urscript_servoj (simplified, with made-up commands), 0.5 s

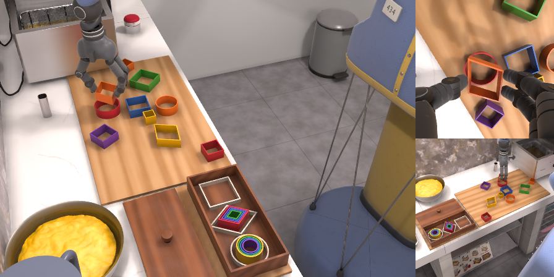R joints 111 43 -126 83 -73 19 -17, 852 -435 106, -4 0 -100, -81 58 4, 53, tips 0 -38 176, 15 38 178, -15 38 178. Torso joints 642. Base. Camera 1139 753 958, -35 -66 -67, -88 47 0
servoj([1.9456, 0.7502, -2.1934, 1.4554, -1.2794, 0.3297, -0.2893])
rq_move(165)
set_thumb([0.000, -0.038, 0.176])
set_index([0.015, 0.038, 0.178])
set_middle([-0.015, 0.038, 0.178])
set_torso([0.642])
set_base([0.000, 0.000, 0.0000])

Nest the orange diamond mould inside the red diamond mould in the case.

servoj([1.9405, 0.6492, -2.1524, 1.5779, -1.2645, 0.3410, -0.3755])
rq_move(191)
set_thumb([0.000, -0.034, 0.175])
set_index([0.015, 0.035, 0.177])
set_middle([-0.015, 0.036, 0.177])
